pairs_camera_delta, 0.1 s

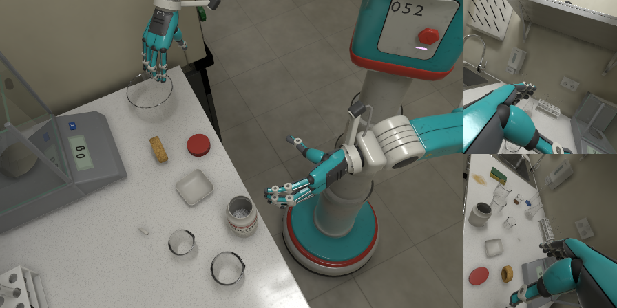R -101 -159 673, 10 48 87, -46 80 -39, 63, tips 10 -8 81, 14 69 82, 3 70 83, -8 70 80, -19 69 68. L 64 14 540, -91 -18 37, 37 -77 52, 63, tips 10 16 77, 14 -78 77, 3 -78 78, -8 -79 75, -19 -77 61. Camera 1711, -9 -48 -87

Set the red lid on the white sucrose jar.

R: position x=+2 y=+13 z=+23 | L: position x=+2 y=+13 z=+22 thumb thumb_x=+0 thumb_y=+0 thumb_z=+0 index index_x=+0 index_y=+0 index_z=-1 middle middle_x=+0 middle_y=+0 middle_z=+0 ring ring_x=+0 ring_y=+0 ring_z=+0 little little_x=+0 little_y=+0 little_z=+0
